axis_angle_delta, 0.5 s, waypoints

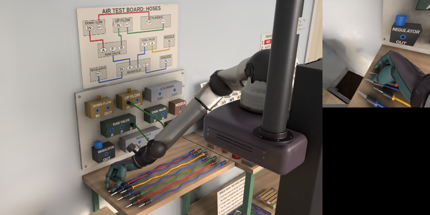R 545 223 868, -7 61 -79, 100 10 -1, 10, tips 15 29 125, 15 65 125, 6 43 74, -10 40 66, -21 39 59. Base. Camera -405 790 1604, 71 -61 -35, -66 -75 0

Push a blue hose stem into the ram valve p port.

position: 2.2 0.0 0.6; rotation: -0.22 -0.03 -0.97 0.3; gripper: 1.0; thumb: 0.0 0.0 0.0; index: 0.0 0.0 0.0; middle: 0.0 0.0 0.0; ring: 0.0 0.0 0.0; little: 0.0 0.0 0.0
base: 0.0 0.0 0.0
